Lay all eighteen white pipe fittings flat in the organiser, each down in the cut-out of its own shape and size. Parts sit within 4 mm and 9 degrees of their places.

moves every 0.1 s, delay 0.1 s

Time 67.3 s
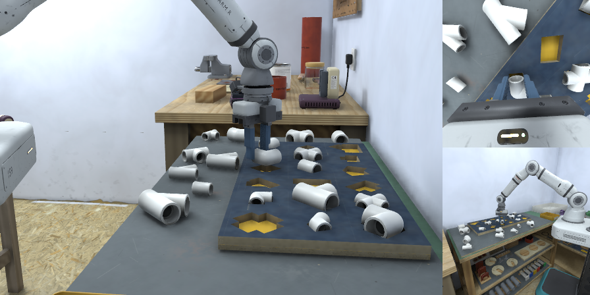C513 R523575518501600499579500561032e458456489

R500506500
R500507500
R500507500
R500506500
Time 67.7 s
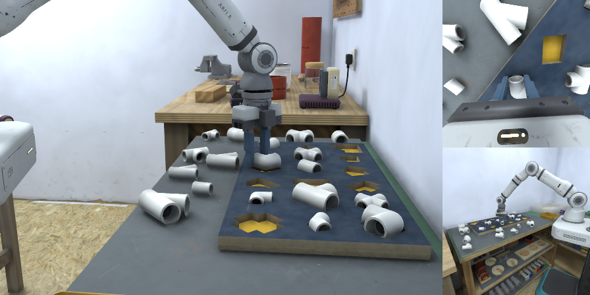C513 R522578518501600499580500560032e459458489

R500505500
R500503500
hold
hold
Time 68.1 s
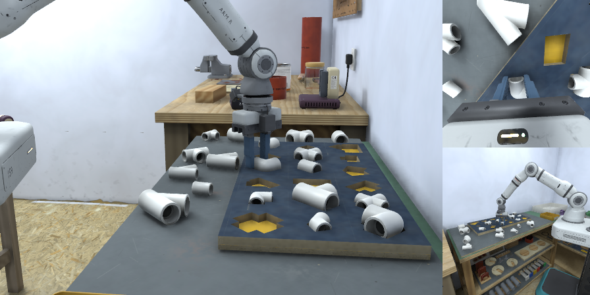C513 R522580518501600499580500560032e460459489

R499500500500500500510
hold
hold
hold
R500498499
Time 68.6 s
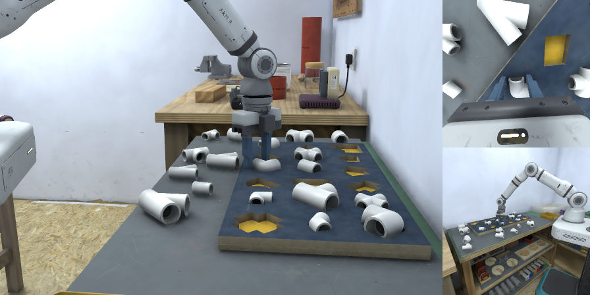C513 R522580518501600499580500560042e460459489

R500487499
R498477502500499500505
R487474511500495500500
R474477521500490500500
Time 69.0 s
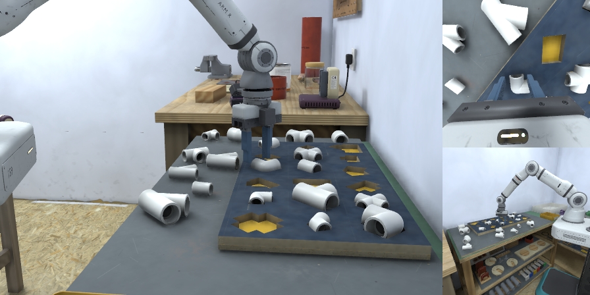C513 R522575518501600500579500561047e458456489

R464486529500480500500
R459495532500472500500
R460500532500471501500
R463502529500474501500
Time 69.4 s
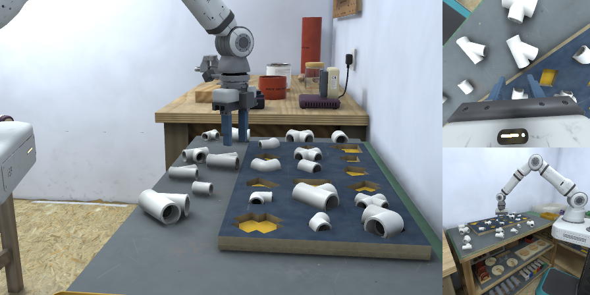C513 R508569530501600500559500581047e449448494

R471507522500482500500
R481511515500491500500
R490509508
hold
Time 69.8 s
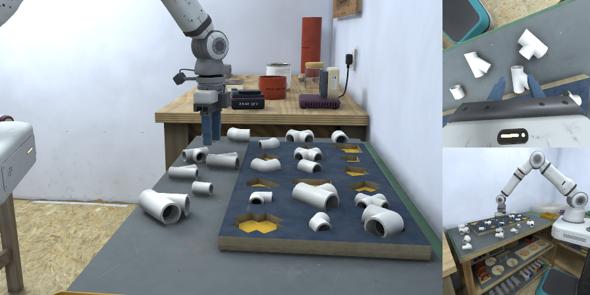C513 R495572540501600499535500594047e443447500

hold
hold
R500514500
R500526500
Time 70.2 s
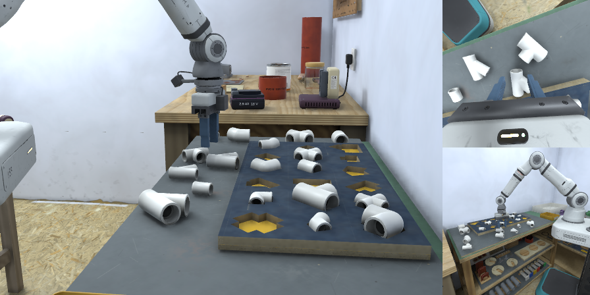C513 R494572541501600499534500594047e443448501

R500527499
R500519499501500500460
R499510499501500500460
R499503500500500500460
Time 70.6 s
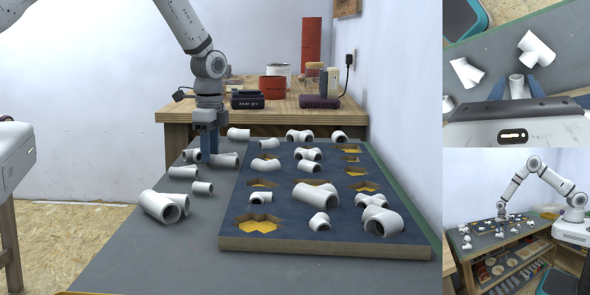C513 R495583540500600500534500594047e447454504

hold
R500499500500500500461
hold
R500497500
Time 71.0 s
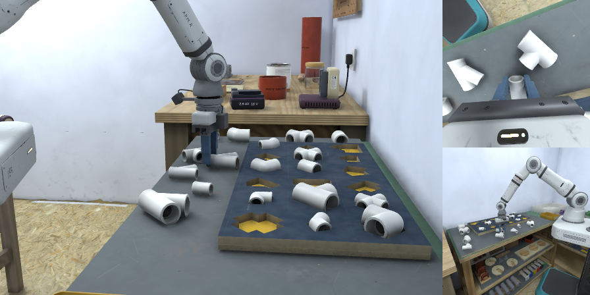C513 R494584540500600500534500594032e447454504

R500483500
R502468499500501500500
R510459491500506500500
R520459483500513500500
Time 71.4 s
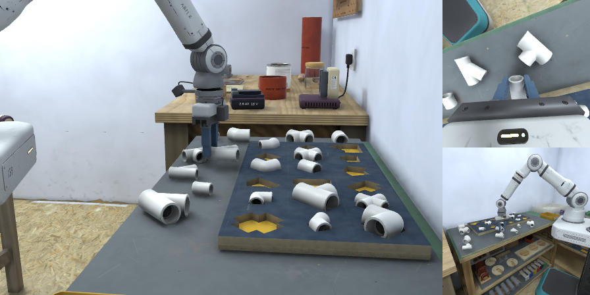C513 R495576540500600500535500594032e445450502

R527474478500524500500
R529491477500534500500
R528499478500538500500
R526500479499539500500
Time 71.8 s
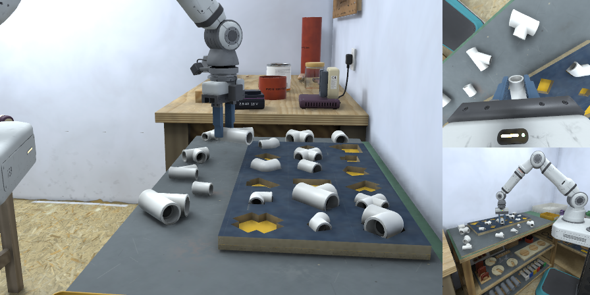C513 R505565532501600500565499576032e446445494

R524500480499539500500
R524500481500539500500
R524500480500538500500
R525500480500538500500
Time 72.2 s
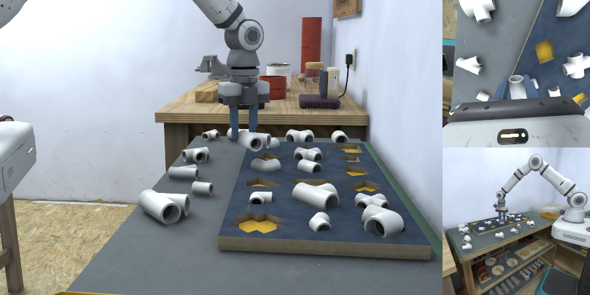C513 R516565523500600500596500526032e452449489

R525500480500538499500
R524500480500539500500
R524499480500539500500
R524500480500538500500
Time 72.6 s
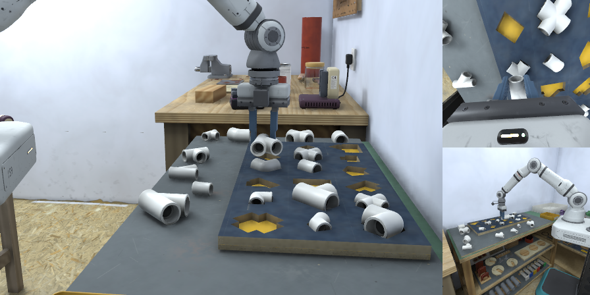C513 R527565514500600500595500469032e458453484

R524500480499538500500
R524499480499539500500
R524500480500539499500
R524500480500538499500
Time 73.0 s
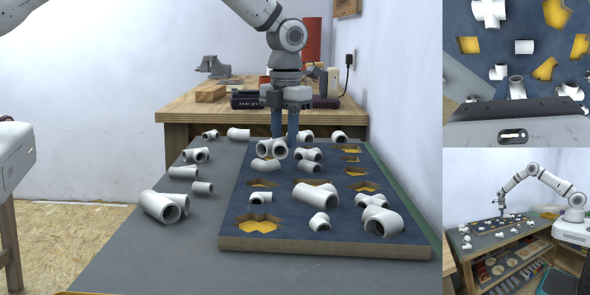C513 R538565505500600499561500421032e463458480

R526500479500538500500
R528501478500537500500
R531508475500531500500
R530515475500522500500
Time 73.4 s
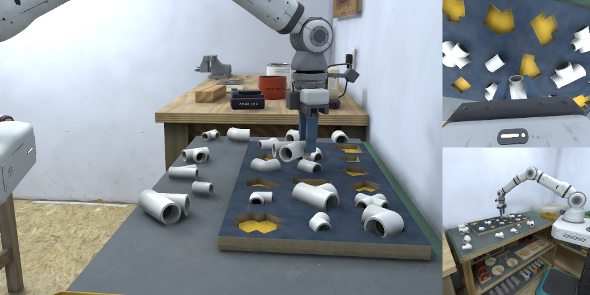C513 R549565495500600499508499400032e469465475

R519521484500511499500
R507522494
R500513500
hold
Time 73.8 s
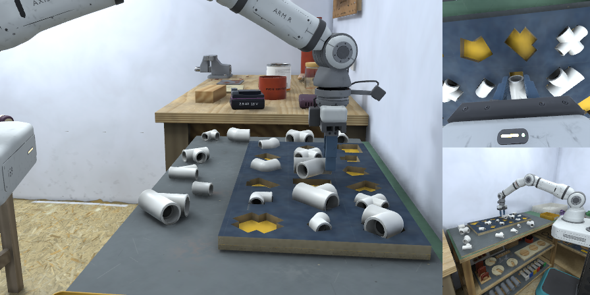C513 R558573488501600500487500401032e475476472

hold
hold
R500499500500500501500
R500500500
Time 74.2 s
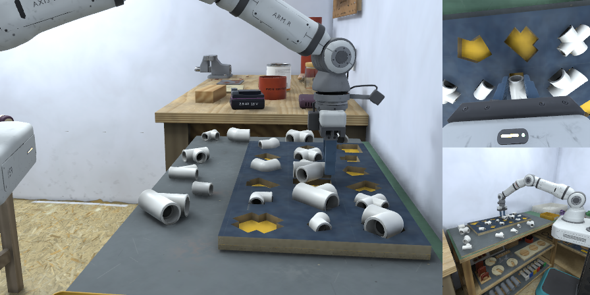C513 R558574488501600499488499401032e475477472

R500502500500501500500
R500503500500502499500
R500505500
R500506500
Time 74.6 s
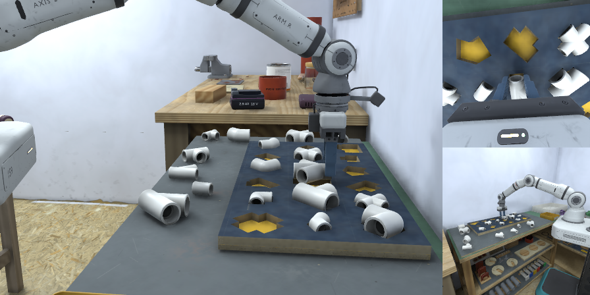C513 R558576488501600499486500401032e475478472

R500506500
R499506500
R499507499
R499506499
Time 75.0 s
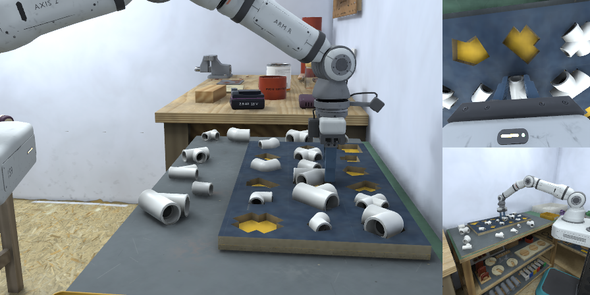C513 R558579488501600499486500401032e476479472

R500503500
hold
hold
hold
R500500500500500500510
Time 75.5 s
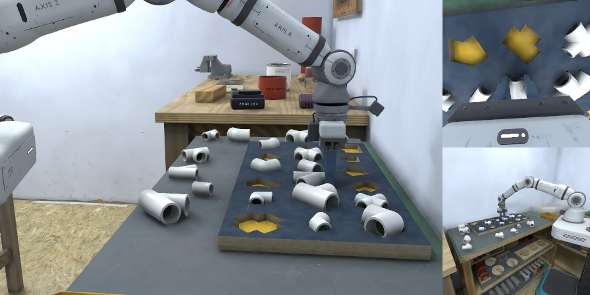C513 R558580488501600499486500401032e476480472

hold
hold
hold
R499492500
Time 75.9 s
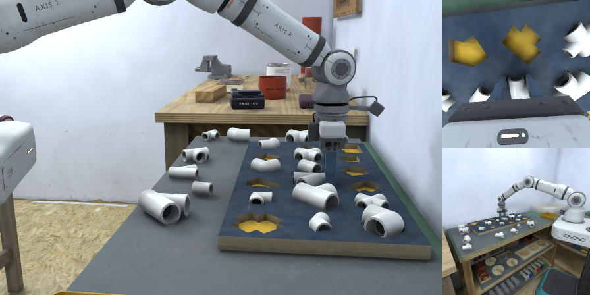C513 R558580488501600499486500401042e476480472

R499479500
R489473503500502500536
R471476510500505500500
R457483515500514500500
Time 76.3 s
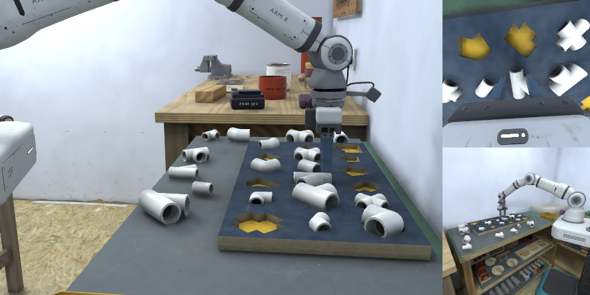C513 R554572489501600499484500401042e474474472

R451492517500525500500
R450498517500533501500
R451500516500536501500
R452499516500536501500
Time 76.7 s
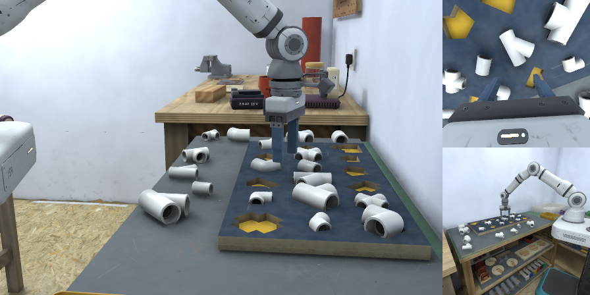C513 R533569497501600499447500415077e463456476

R453499516500537501500
R453499516500537501500
R453500517501537500500
R453499517501537500500
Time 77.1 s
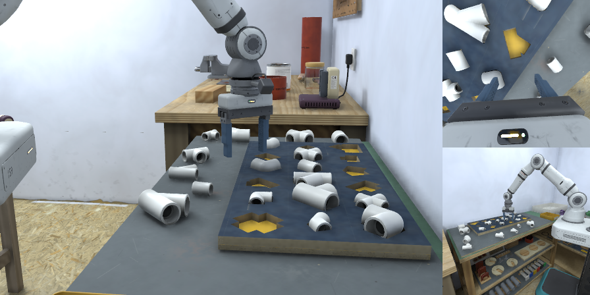C513 R512569504500600499410500456078e453445480

R452499516500537501500
R452500516500534501500
R452501517500529500500
R458504514500521500500
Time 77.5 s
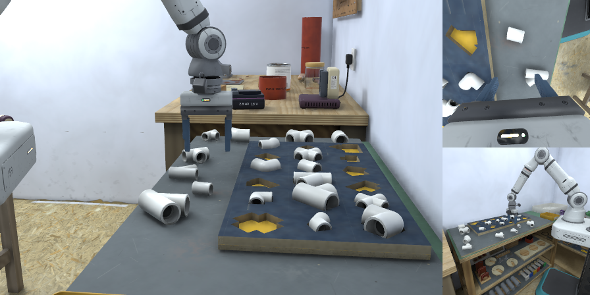C513 R492569512501600500400501508078e443438485

R469510510500511500500
R482510506500504501500
R492505503
hold
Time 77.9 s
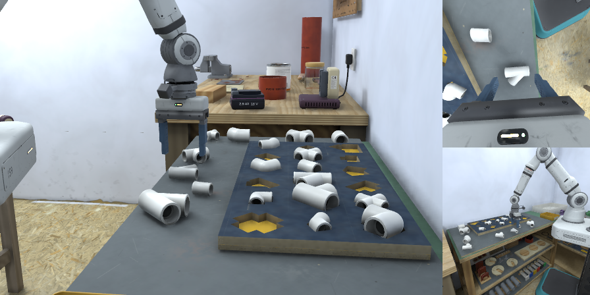C513 R480572516500600499403500523078e438436489

R500500500
hold
hold
R500513500
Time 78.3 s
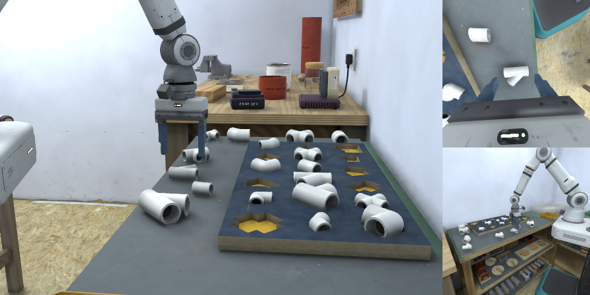C513 R480573516500600500403500523078e438436489

R500525499
R500526500
R500518500500500500460
R499509500500500499460
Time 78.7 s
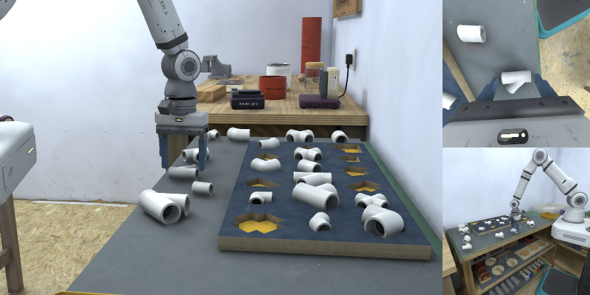C513 R480582516500600499403500523078e443441492

R500503500500500499460
R500500500500500500460
R500499500500500500490
R500499500500500500490
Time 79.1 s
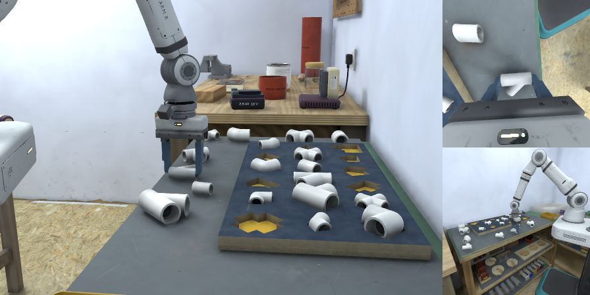C513 R480583516500600499403500523064e444443493

R500497500500500500490
R500483500
R502468499500498500500
R509459494500491500500
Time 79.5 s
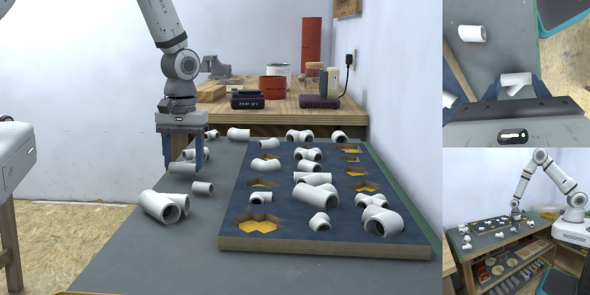C513 R480578516500600499403501523064e442440492

R518461489500482500500
R522475486500472501500
R523490486500464501500
R522498487500461500500
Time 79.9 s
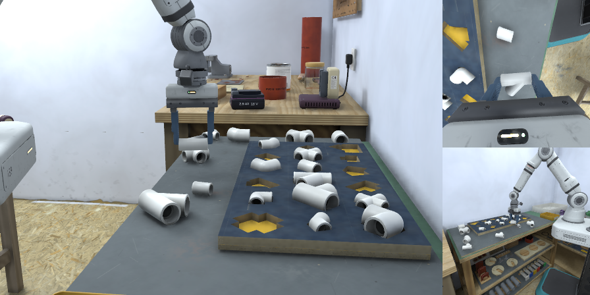C513 R487565511500600500401500490064e437433484

R521500487500461500500
R521500487500461500500
R521500487500461500500
R521500487500461499500
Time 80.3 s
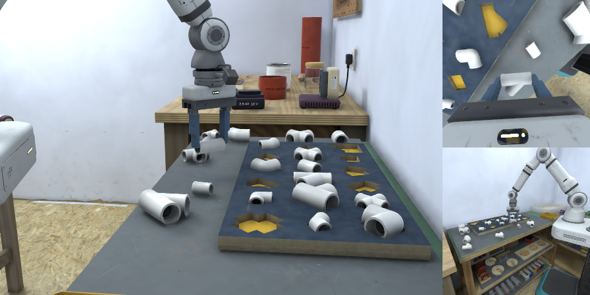C513 R497565505500600500424500435064e442435481

R521500487500461499500
R521500487500461500500
R521500488500461500500
R521500488500461500500
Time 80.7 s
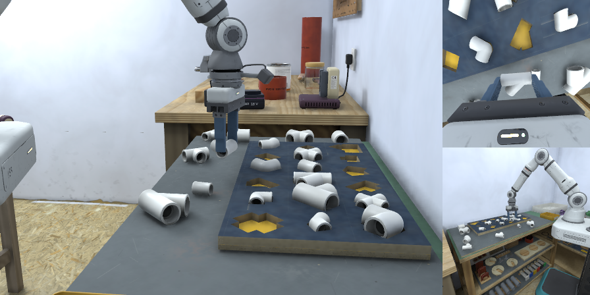C513 R506565499500600500473500404064e447438478

R520500487500460500500
R521500486500461500500
R523501486500462499500
R526507484500466499500
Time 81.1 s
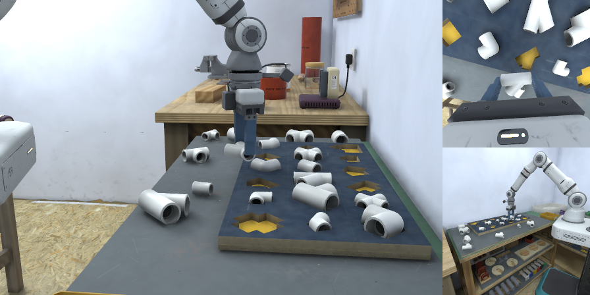C513 R515565494500600500531500405064e451441475

R527514484500472500500
R518521489499484500500
R506522496
R500514500500499499500
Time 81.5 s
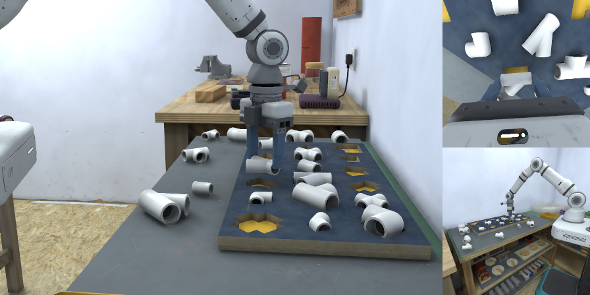C513 R525572488500600499561500421064e459449472

hold
hold
hold
R499501500
R499503500500501500500
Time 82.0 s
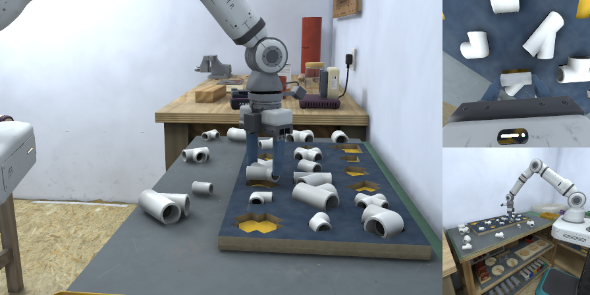C513 R524574488501600500561499421064e460451472

R500505500
R500505500
R500506500
R500507500
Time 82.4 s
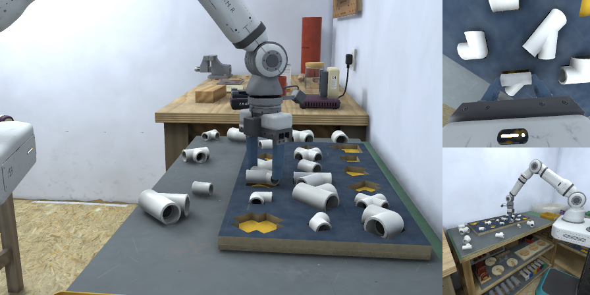C513 R524576488500600499561499421064e461452473

R500508500
R500507500
R499504500
hold
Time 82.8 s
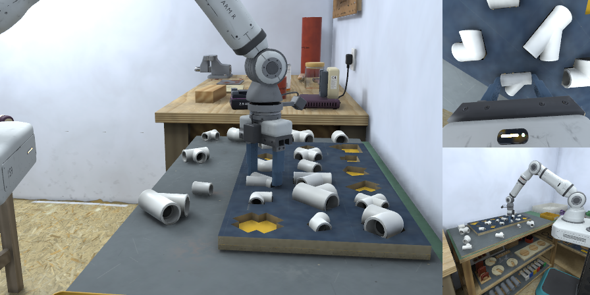C513 R524580488500600500561499421064e462454473

hold
hold
R500500500500500500510
hold
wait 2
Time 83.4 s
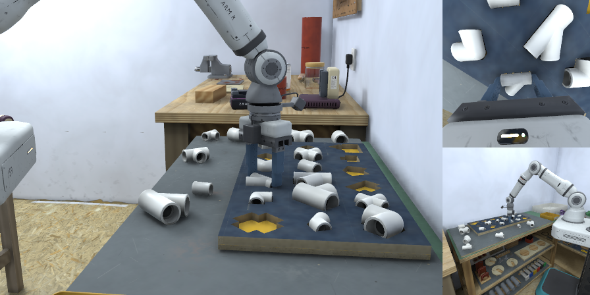C513 R524580488500600500561499421067e462454473

hold
hold
R500492500
R500479500
R494472510500498500506
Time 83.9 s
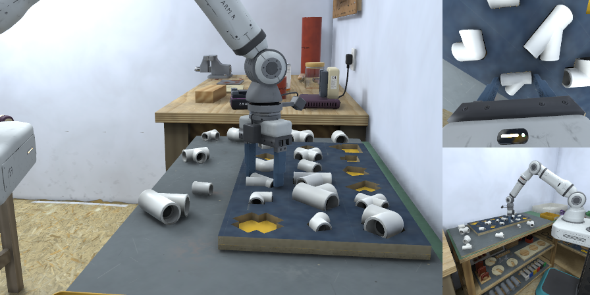C513 R524579488500600500561499421074e462453473

R483474527499494501500
R474483541498485502500
R470493547496474503500
R470499548495467504500
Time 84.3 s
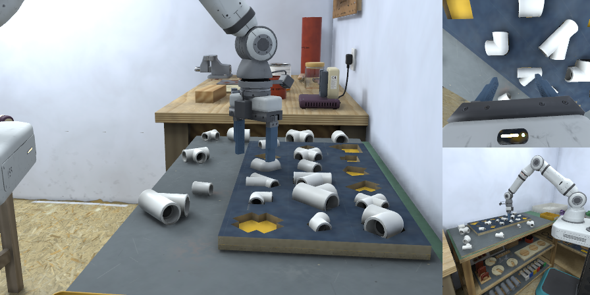C513 R518568499500600498569499428080e455446478

R470501549494464504500
R470500548494463503500
R470499548494463502500
R471499548493463501500
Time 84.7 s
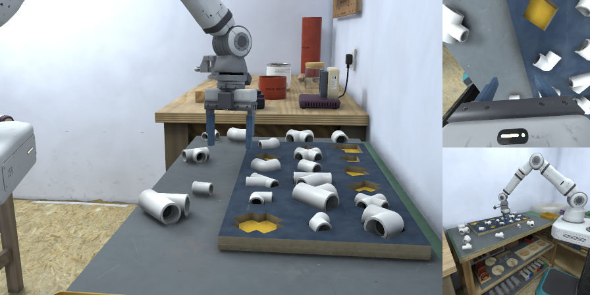C513 R505568520498599488596499474080e448447492

R471500548493463500500
R472500548494466499500
R473500547495471499500
R477504540496479499500
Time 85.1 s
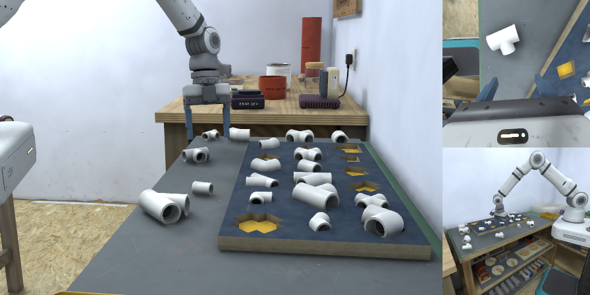C513 R493568541507597479596499528080e439448507

R483511529498489499500
R490511518
R496506507
R499501501501500500500
